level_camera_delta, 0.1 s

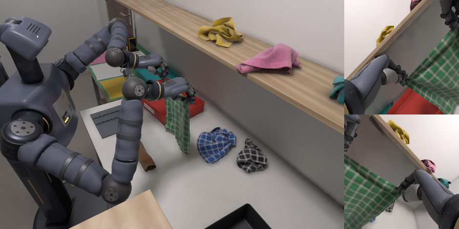R 58 457 666, 51 83 22, 69 -55 47, 0, tips 17 47 122, 17 58 126, 5 50 123, -13 48 121, -27 50 109. L -27 468 856, 50 83 23, -81 55 -20, 0, tips 13 -43 125, 24 -46 124, 6 -50 126, -10 -43 56, -22 -42 51. Base. Camera 1588, 1 62 78, 100 -1 0

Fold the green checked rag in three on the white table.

R508518498499497502500t503525486i503478491m500495498r500500500l500500500 L501519497498497502501t507461480i493515492m498519488r500500500l501500499 B500500500
